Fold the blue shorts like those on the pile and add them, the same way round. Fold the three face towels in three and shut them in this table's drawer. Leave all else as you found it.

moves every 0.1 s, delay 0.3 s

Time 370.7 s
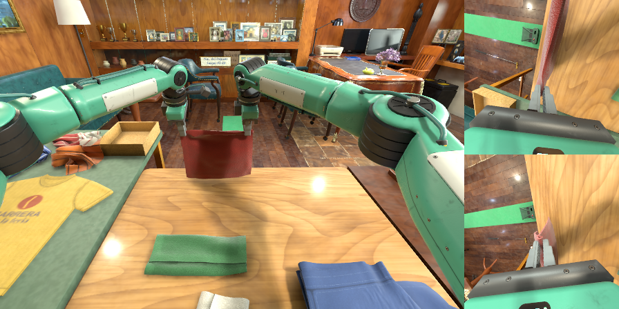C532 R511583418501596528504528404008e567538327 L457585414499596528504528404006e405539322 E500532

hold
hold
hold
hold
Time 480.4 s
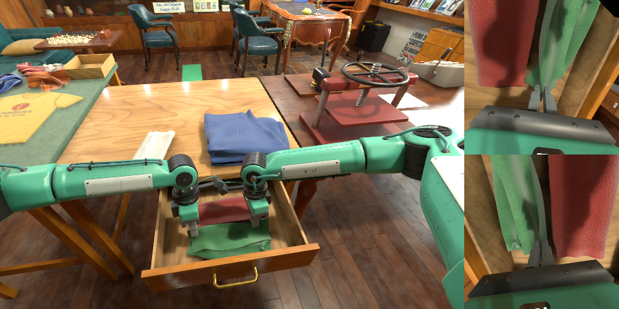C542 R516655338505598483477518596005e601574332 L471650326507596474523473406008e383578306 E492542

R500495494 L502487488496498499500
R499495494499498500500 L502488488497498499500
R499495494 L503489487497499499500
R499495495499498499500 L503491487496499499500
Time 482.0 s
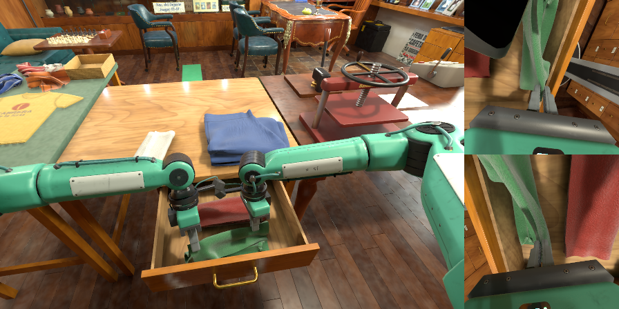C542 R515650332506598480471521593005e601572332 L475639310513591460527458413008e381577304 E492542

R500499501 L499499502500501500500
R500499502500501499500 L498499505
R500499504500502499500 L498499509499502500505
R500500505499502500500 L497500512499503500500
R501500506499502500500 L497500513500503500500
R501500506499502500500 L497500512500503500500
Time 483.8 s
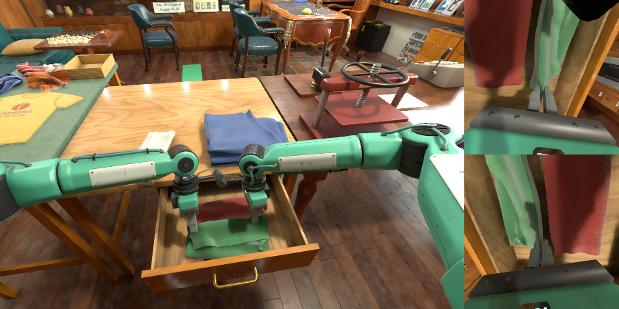C542 R516653342505597477481524595005e600573332 L471649329507593464518463409008e386579307 E492542

R500503504500502500500 L498511509505501501500
R500503504 L498511508506501501500
R499503503 L498508506505501501500
R499502502500501500500 L499506504504501500500
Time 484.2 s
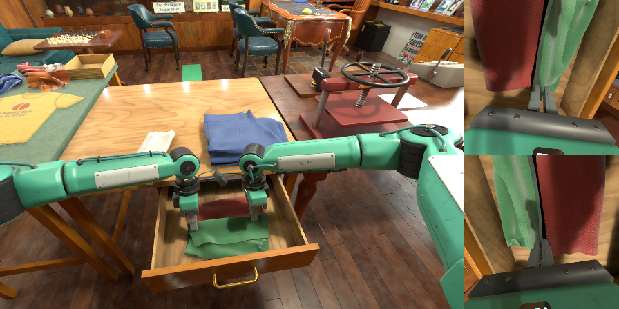C542 R516654343505597476483524596005e600574332 L470653333505595469517468407008e387580308 E492542

L500503502503500500500
L500501500501500500505
L500499500
hold
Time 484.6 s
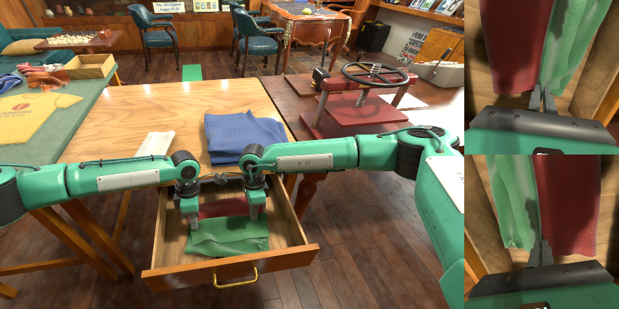C543 R516655344505597476484524596005e599575332 L470656335505596474516474405007e387581307 E492542

hold
hold
R500500499503500501500 L500500499504500501500
R500501498506500501510 L499502500508500502509
R500501499510500502504 L499502502512500502500
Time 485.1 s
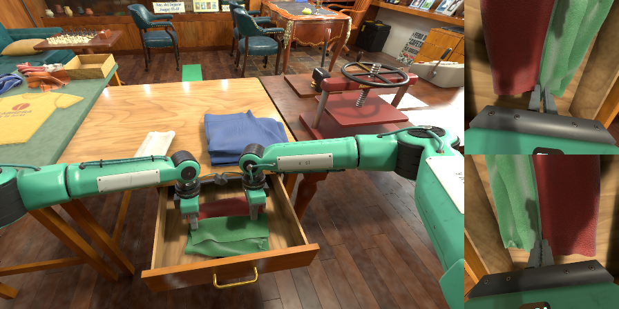C542 R516655344505597476484524596005e599575332 L470656335505596474516474405007e387581307 E492542

R500501502513500503518 L499501503514500502524
R499499506513500502500 L499499506514500502500
R499495508511500502520 L499496508511500502504e500492502
R499491505506500501500 L499492506506500501500
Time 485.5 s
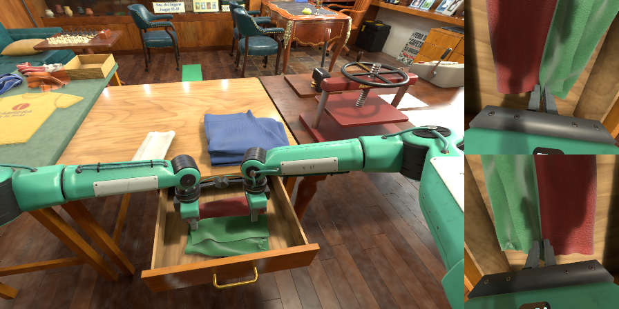C542 R516656345502599490483510598014e602574331 L469657336502599490516490402030e385579307 E492542

R500489501 L500489502
R499488499e498491502 L500488499
R500488499 L500487498
R500487498499500500500 L500487498499500500500
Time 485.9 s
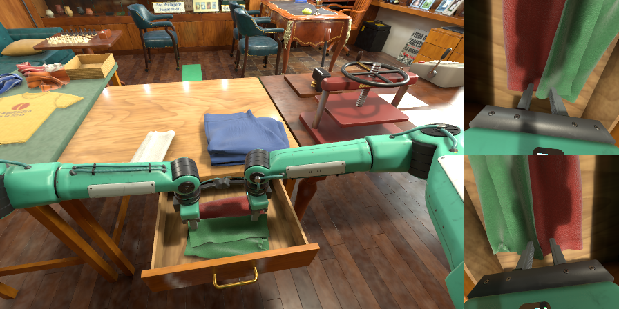C542 R515653347500600500483500599034e604572331 L469654339500600500516500401034e385576307 E492542

R500487497498500500497 L500488497498500500497
R501488496 L500488496498500500500
R501489494498500499500 L500488495498500500500
R500488494 L501488494
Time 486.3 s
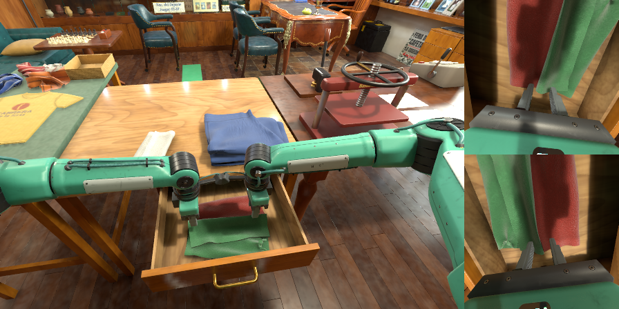C542 R515647346500600498483502599031e604568331 L469649338500600498516498401031e384574307 E492542

R500488495498500500500 L501489494499500499500
R501490495 L501491495
R501493496 L500493496499500500500
hold
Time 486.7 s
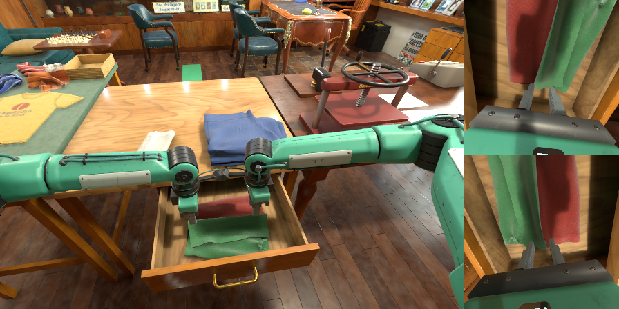C542 R516643345501600496483504599031e605566331 L469645336501600497516497401031e383572307 E492542

hold
hold
R497500496498500499496 L499496499
R495502493497500499500 L497492499
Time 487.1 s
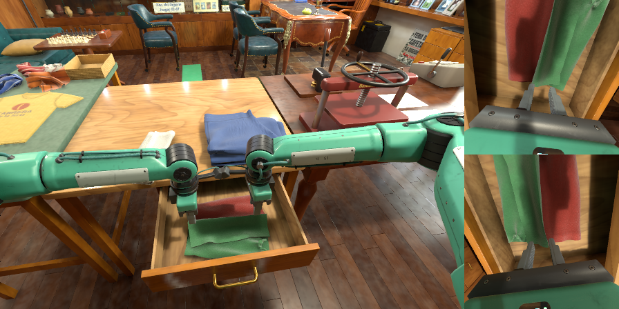C542 R516641344500600495483505599031e605566331 L469643335501600496516496401031e383571307 E492542

R493504490496499499496 L494488499
R492505488496499499500 L491486499500499500500
R491505487495499500496 L490485500
R491506488495499500500 L490485500
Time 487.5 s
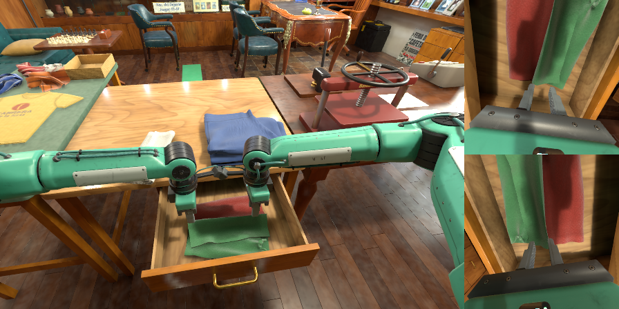C542 R514643341502600490483510598023e603567332 L468640335501600496516496401031e382570306 E492542

R491508489495500499496 L490485499
R491508489495500499500 L489486499500499500500e492489495
R491509489496500499496 L489486500e493491495
R492509490496500500500 L489485500500499500503e492494494
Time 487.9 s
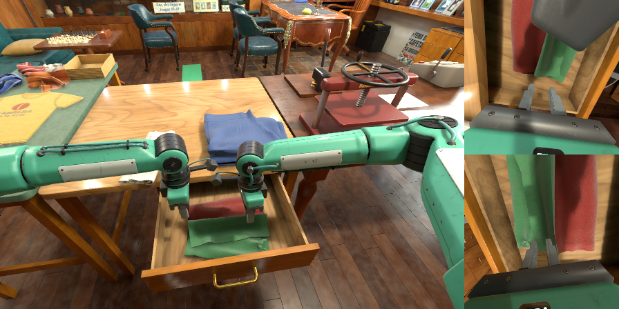C542 R510646336503598483482518597015e599570333 L463633335501600496517496402031e378566304 E492542

R493510491496500500497 L489486500501498500500e492492494
R495510492496500499500 L489487500501497500500e492492494
R497508494497500499497 L488486500501496500500e492494493
R498507496498500500500 L488486499501496500500
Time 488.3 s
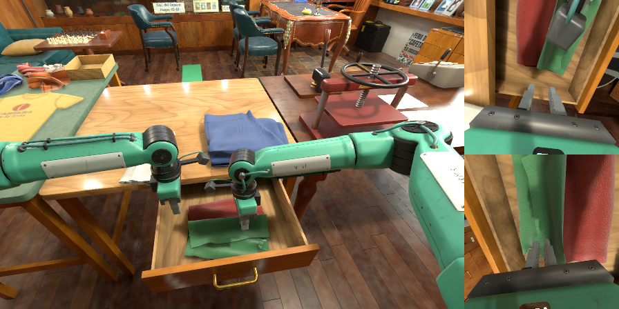C542 R507650332503597477482523596005e595574334 L459629336501600496519496402034e374562301 E492542

R499507497 L488487500501497501500
R501508497 L488488500501497501500
R501507498 L488487500501497500500
R501506499 L487487500501497500503
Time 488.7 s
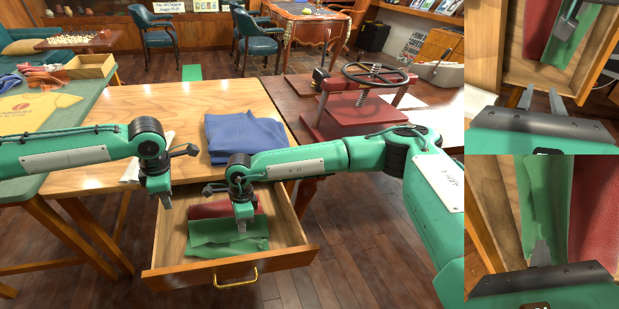C542 R506654331504596474482526595000e593576335 L453622336500600498525498403034e370559298 E492542

R500505499 L487487500500497500500
R500505499 L488488500500497500500
R500504499 L491491500501498501500
R500503499 L493493500501498501500
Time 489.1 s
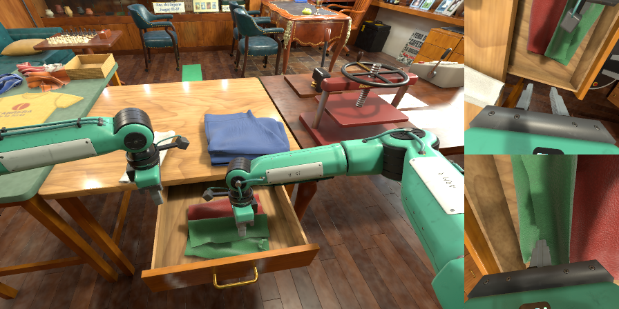C542 R506657330504596474482526595000e593578334 L448617336501600499530499404037e366557294 E492542

hold
L499498499
hold
hold
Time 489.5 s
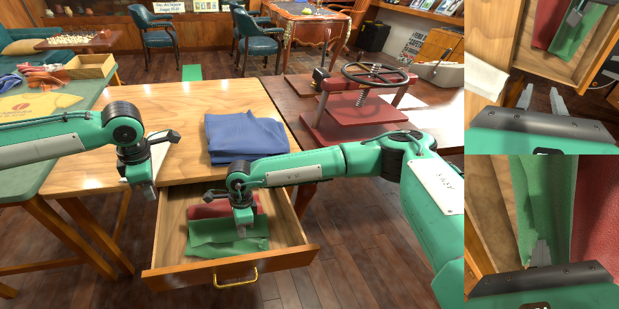C542 R506659330504597474483526595000e593579334 L445615337500600500532500405037e364556292 E492542

hold
hold
R501499499
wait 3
R501500499
hold
hold
R500500499
R500501499
hold
R501500499
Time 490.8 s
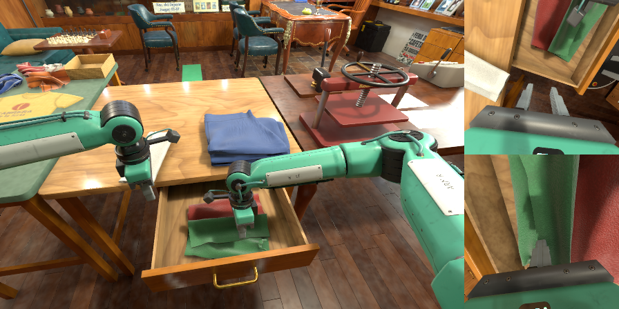C542 R506659330504597474482526595000e593579334 L445615337500600500532500405037e364556292 E492542

R501500499
hold
R500501499
hold
hold
